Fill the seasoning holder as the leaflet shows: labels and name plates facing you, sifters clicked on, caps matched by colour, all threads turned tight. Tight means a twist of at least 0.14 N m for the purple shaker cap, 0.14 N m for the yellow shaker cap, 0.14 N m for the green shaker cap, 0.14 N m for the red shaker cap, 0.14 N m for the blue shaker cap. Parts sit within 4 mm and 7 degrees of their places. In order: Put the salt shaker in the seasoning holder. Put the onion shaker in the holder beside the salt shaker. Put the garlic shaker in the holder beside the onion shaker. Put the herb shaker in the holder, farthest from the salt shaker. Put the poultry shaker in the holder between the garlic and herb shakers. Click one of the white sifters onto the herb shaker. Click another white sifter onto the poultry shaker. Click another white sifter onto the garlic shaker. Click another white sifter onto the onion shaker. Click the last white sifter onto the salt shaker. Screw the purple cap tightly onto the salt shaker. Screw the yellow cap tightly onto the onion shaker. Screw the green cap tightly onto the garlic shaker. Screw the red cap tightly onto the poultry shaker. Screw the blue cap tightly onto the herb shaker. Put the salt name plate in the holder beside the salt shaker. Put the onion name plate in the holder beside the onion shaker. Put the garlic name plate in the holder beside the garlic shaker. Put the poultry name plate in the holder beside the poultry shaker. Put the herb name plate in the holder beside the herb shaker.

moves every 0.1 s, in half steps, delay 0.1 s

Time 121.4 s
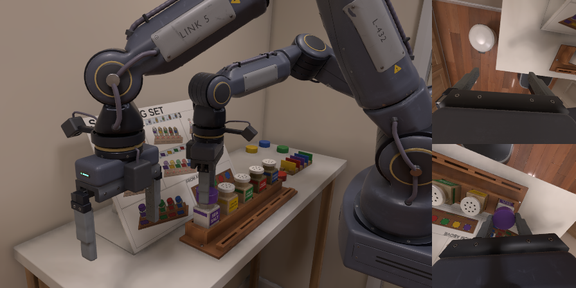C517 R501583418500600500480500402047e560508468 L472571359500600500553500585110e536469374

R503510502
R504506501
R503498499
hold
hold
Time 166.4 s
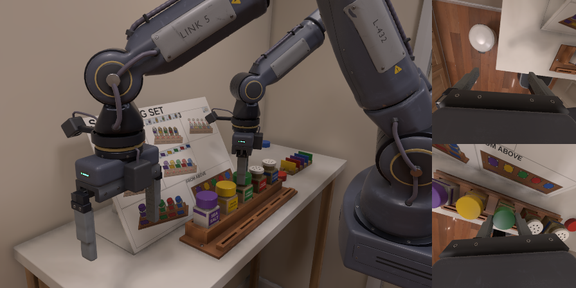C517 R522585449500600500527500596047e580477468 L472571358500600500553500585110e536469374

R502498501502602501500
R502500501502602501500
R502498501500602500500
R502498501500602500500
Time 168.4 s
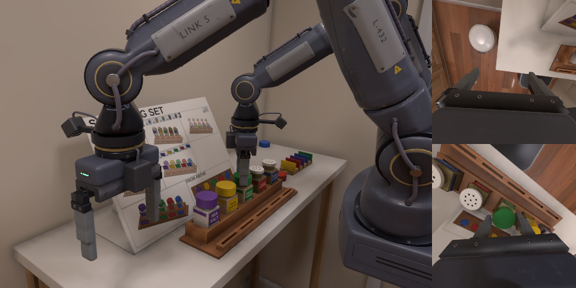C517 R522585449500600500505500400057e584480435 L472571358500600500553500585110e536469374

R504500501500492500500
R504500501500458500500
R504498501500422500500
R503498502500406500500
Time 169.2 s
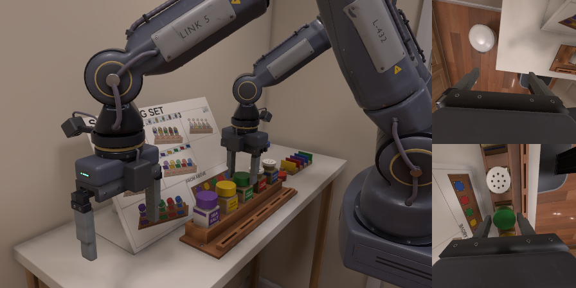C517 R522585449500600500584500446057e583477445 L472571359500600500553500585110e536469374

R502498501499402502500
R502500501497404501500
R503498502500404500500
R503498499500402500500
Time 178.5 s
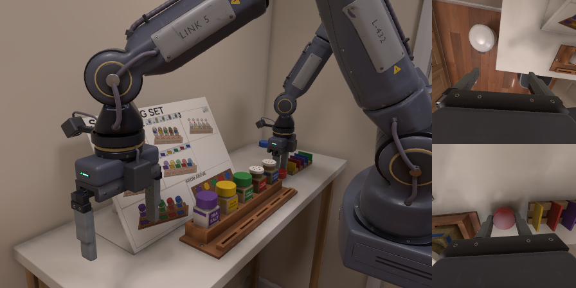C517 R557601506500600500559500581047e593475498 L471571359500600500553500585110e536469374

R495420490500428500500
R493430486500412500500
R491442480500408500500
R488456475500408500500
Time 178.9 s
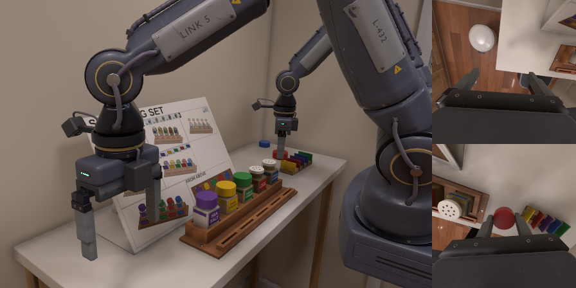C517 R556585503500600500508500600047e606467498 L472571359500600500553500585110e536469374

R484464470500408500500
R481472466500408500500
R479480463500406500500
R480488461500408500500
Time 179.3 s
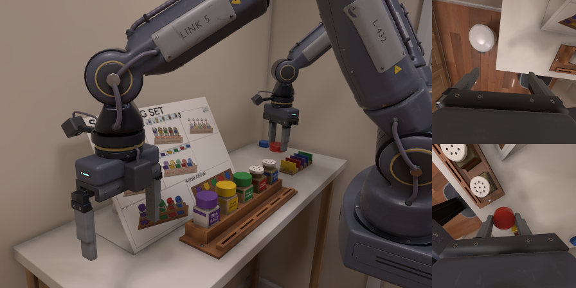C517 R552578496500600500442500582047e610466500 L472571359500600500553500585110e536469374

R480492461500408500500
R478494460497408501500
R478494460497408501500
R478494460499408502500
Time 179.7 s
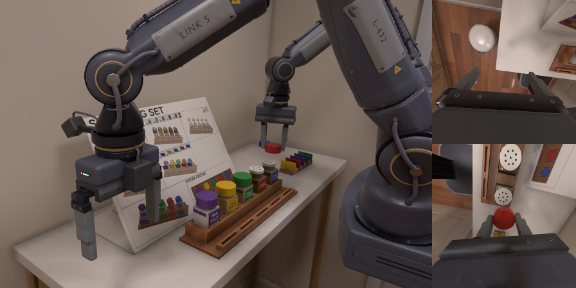C517 R547576488500600500403500525047e607468502 L472571359500600500553500585110e536469374

R478494457500406500500
R477494454500408500500
R476494453499410502500
R472494448499408502500
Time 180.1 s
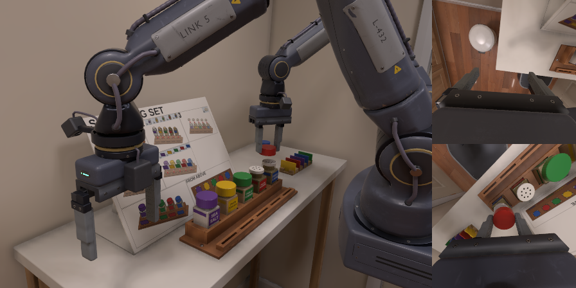C517 R541575478501600500410500457047e602472504 L472571359500600500553500585110e536469374

R468498443499412502500
R469508444500434500500
R476518453500460500500
R487520472499482502500
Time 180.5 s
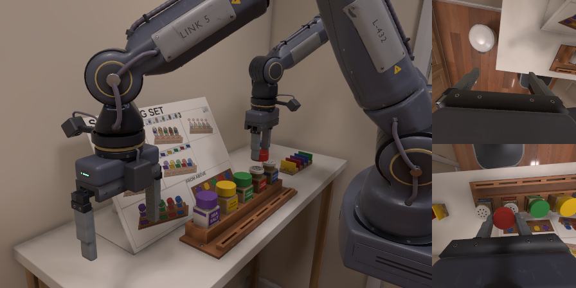C517 R534576466501600500447500415047e593478503 L472571359500600500553500585110e536469374

R498514492
R503508499
R503504502
hold
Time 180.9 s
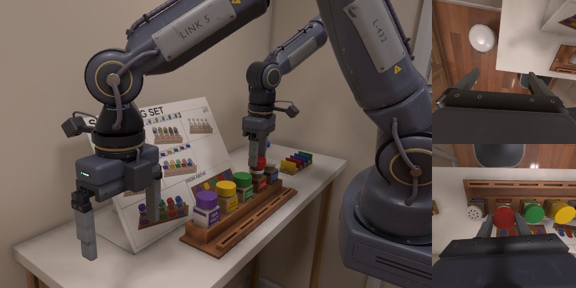C517 R533579464500600499451500413047e589480502 L472571359500600500553500585110e536469374

hold
R503498499502498501500
hold
R502498501500500500500
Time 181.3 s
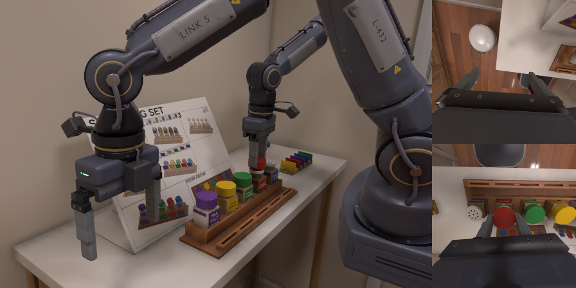C517 R533579464500600500451500413047e589480502 L472571359500600500553500585110e536469374

hold
hold
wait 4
R504500501
R503502499
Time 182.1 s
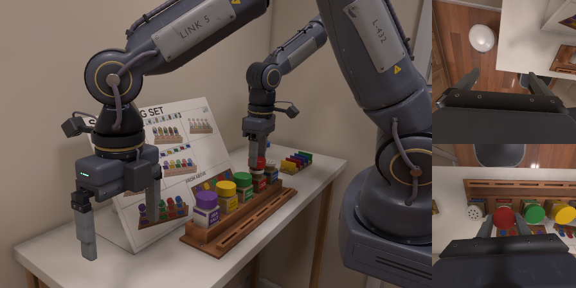C517 R533579464500600500451500413047e589480502 L472571359500600500553500585110e536469374

R503504499
R503508499
R503510499
R503510499
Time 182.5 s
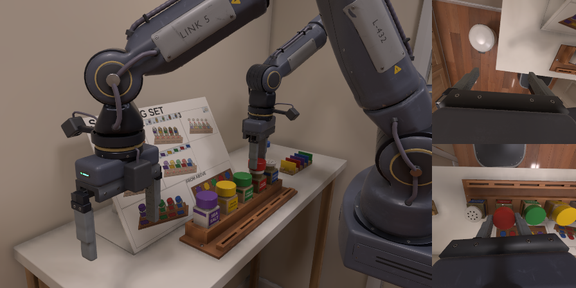C517 R533581464500600500451500413047e588480502 L472571359500600500553500585110e536469374

R504510501
R503510502
R502510501
R502510501
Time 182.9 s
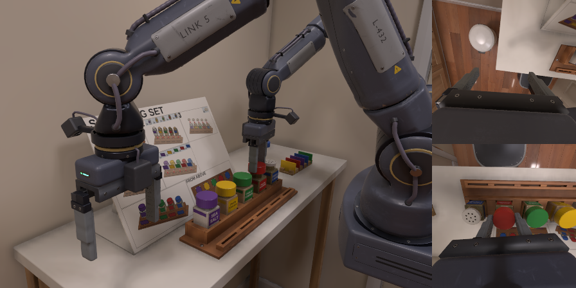C517 R533583464500600500451500413047e587481502 L472571359500600500553500585110e536469374

R503510499
R503498499
R502498501
hold
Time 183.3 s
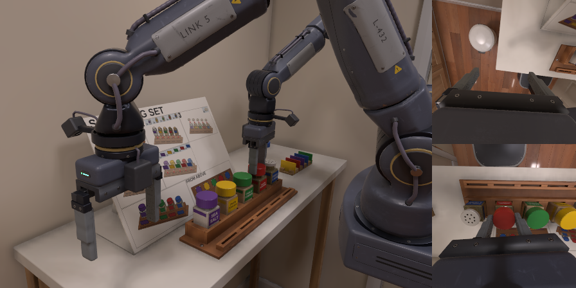C517 R533584464500600500451500413047e587482501 L472571359500600500553500585110e536469374

hold
hold
hold
R504500501500544500500
R504500501500586500500
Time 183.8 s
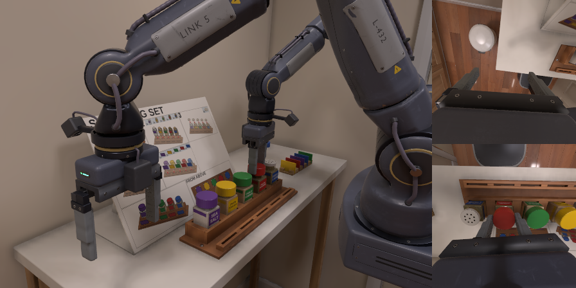C517 R533584464500600500448500415047e587482502 L472571359500600500553500585110e536469374

R504500501500602500500
R502500501500602500500
R502500501500604500500
R502500501500602500500
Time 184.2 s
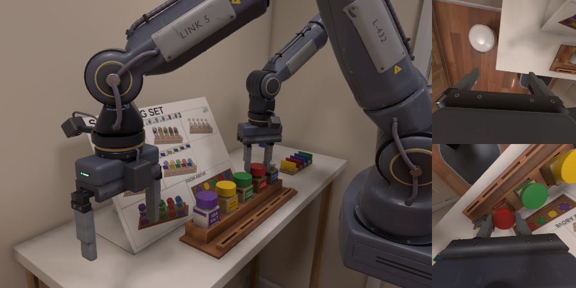C517 R533584464500600500403500474047e587478496 L472571358500600500553500585110e536469374

R503498499500604500500
R503498499500600500500
R503500499500602500500
R504500501500602500500
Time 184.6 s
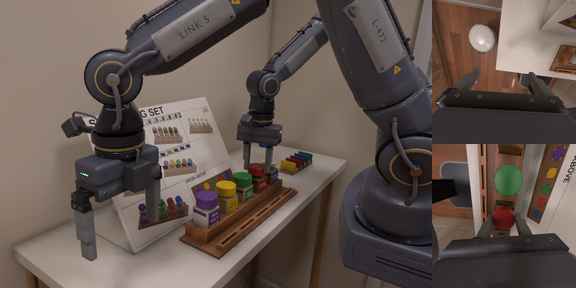C517 R533584464500600500413500549047e588474488 L472571359500600500553500585110e536469374

R504498501500606500500
R504498501500604500500
R503500499500602500500
R503500499500600500500
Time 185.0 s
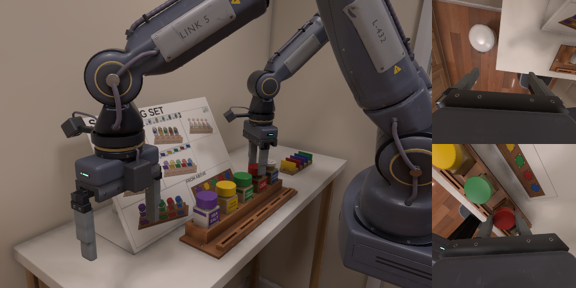C517 R533584464500600500474500596047e588472480 L472571359500600500553500585110e536469374

R504498501498604499500
R504498501498602499500
R504500501500604500500
R503500499500604500500
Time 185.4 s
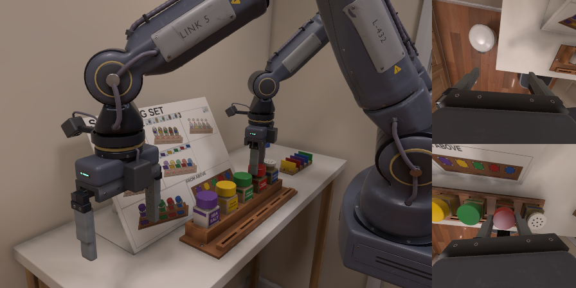C517 R533584464500600500548500587047e588470472 L472571359500600500553500585110e536469374

R503498499500604500500
R502498501500600500500
R502500501500600500500
R503500499500604500500
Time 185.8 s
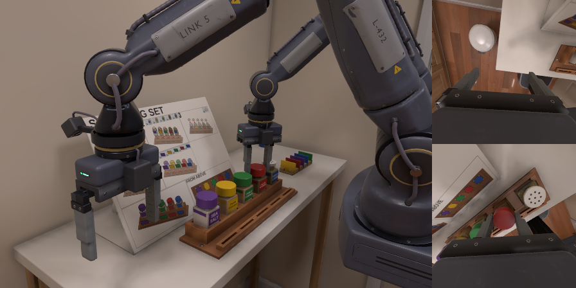C517 R533584464500600500596500528047e588470463 L472571359500600500553500585110e536469374

R503498499500604500500
R503498499500604500500
R504500501500602500500
R504500501500602500500
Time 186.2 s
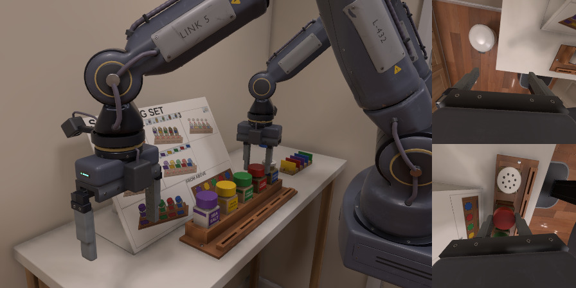C517 R533585464500600500588500452047e588471453 L472571359500600500553500585110e536469374

R504498501500602500500
R503498499500602500500
R503500499500602500500
R503500499500596500500
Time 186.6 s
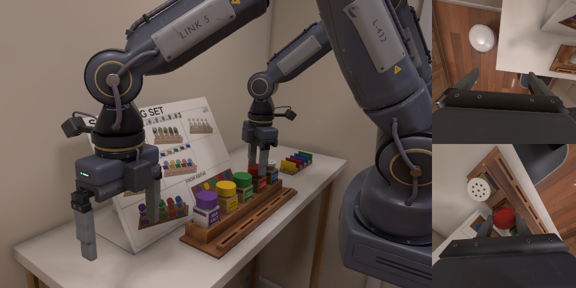C517 R533585464500600500528500404047e588474443 L472571359500600500553500585110e536469374

R503498502500560500500
hold
hold
hold
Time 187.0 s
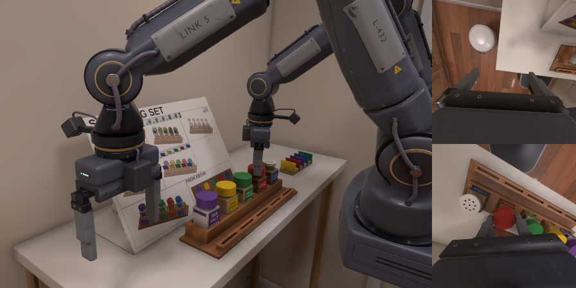C517 R533585464500600500493500400047e588476437 L472571359500600500553500585110e536469374

R503498499500500500510
hold
hold
hold
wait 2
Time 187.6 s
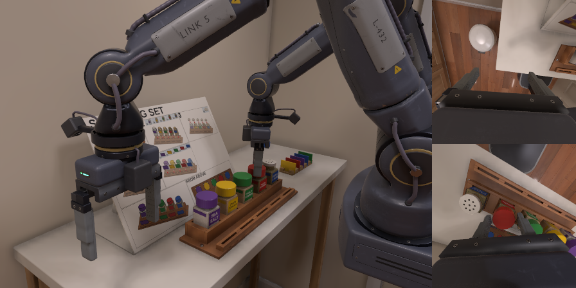C517 R533585464500600500493500400057e588476437 L472571358500600500553500585110e536469374

R503500502500478500500
R503500502500438500500
R502498501500412500500
R502498501500404500500
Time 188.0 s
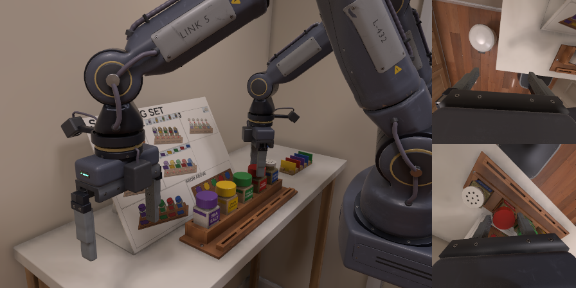C517 R533585464500600500523500403057e588475440 L472571359500600500553500585110e536469374

R503498499500404500500
R503498499500404500500
R503498499500402500500
R503500502498404499500
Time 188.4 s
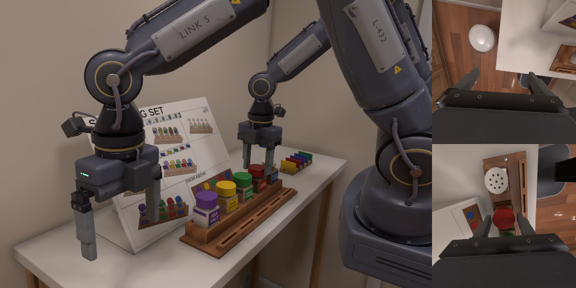C517 R533585464500600501582500443057e588472449 L472571359500600500553500585110e536469374

R503500502498402499500
R502498501499402502500
R503498499499402502500
R503498499500404500500
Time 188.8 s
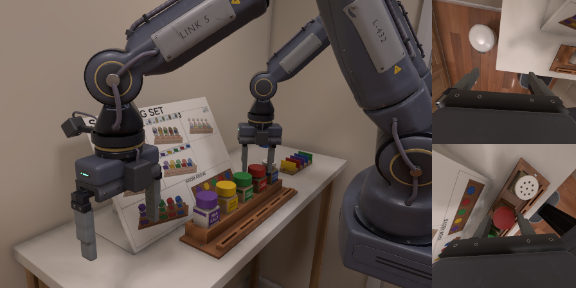C517 R533585464500600500599500514057e588470459 L472571359500600500553500585110e536469374

R502498501500426500500
R502498501500464500500
hold
hold
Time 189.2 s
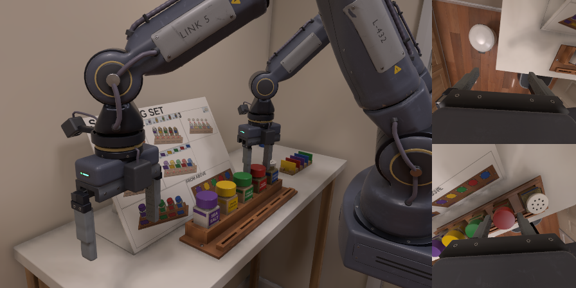C517 R533585464500600500584500555057e588470466 L472571359500600500553500585110e536469374

R503500499500502500484
hold
hold
hold
hold
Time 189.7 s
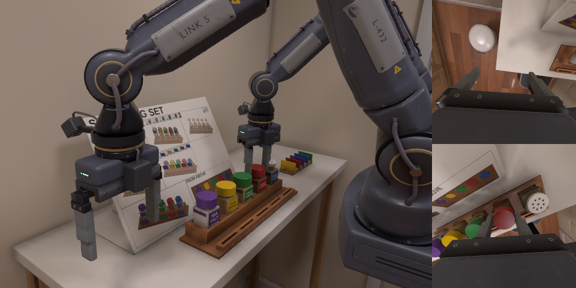C517 R533585464500600500584500554048e588470465 L472571359500600500553500585110e536469374

hold
R504498501500500500492
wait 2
R502498501500538500500
R502498501500576500500
R503498499500588500500
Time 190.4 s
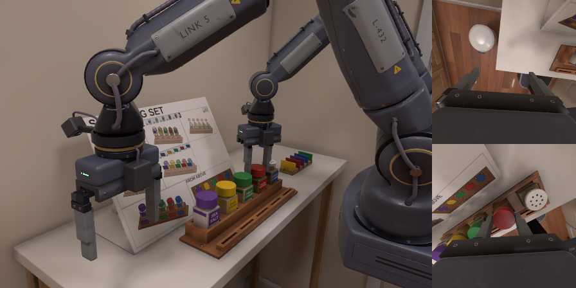C517 R533585464500600500593500536048e588470464 L472571359500600500553500585110e536469374

R503498499500588500500
R503500499500588500500
R504500501500588500500
R504498501500588500500
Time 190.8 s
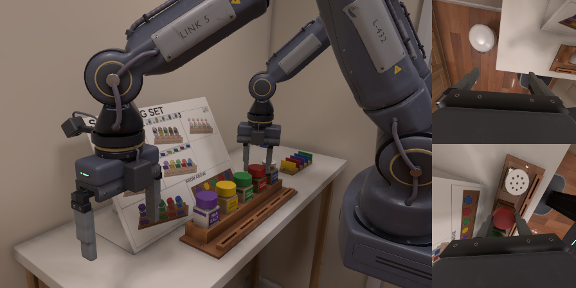C517 R533585464500600500596500471048e588471455 L472571359500600500553500585110e536469374

R504498501500590500500
R503500499500590500500
R503500499500588500500
R503498502500578500500
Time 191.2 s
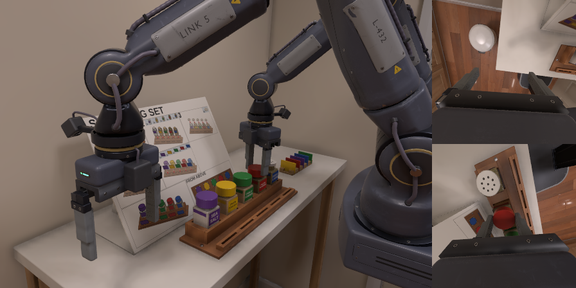C517 R533585464500600500556500417048e588473447 L472571359500600500553500585110e536469374

R504498501500564500500
R503498499500550500500
R503498499500534500500
R503498499500518500500
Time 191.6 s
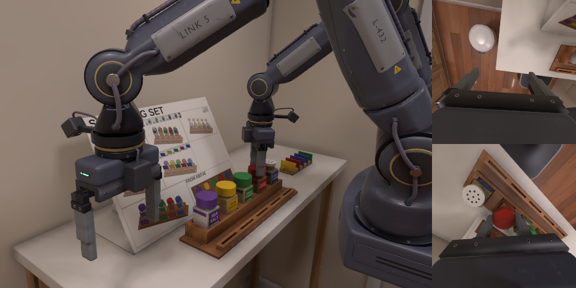C517 R533585464500600500515500401048e588475440 L472571359500600500553500585110e536469374

hold
hold
R503498499500502500518
hold
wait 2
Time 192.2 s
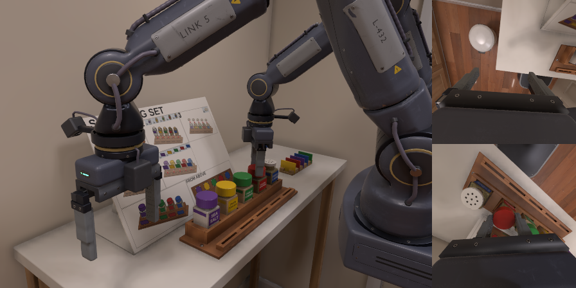C517 R533585464500600500511500401048e588475439 L472571359500600500553500585110e536469374

hold
R503500502
R504494505
R505470510e512492500
